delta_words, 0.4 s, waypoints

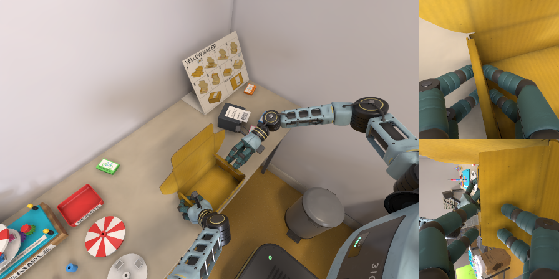R 110 678 394, -67 43 -60, 28 90 33, 29, tips 19 -22 131, 19 23 131, -19 19 130, -19 -23 131. L -54 773 270, -44 67 59, 83 6 55, 4, tips 19 -2 128, 19 -23 129, -19 -14 130, -19 6 129. Base. Camera 1595, 2 80 60, 100 -3 0

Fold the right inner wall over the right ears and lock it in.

R right 9 down 23 away 20 tipaway 8 ccw 1 tipright 8 close 1t500500501i500499500m500504503r500500500 L left 1 down 8 away 1 tipaway 0 close 4t500485490i500522491m500533480r500471481
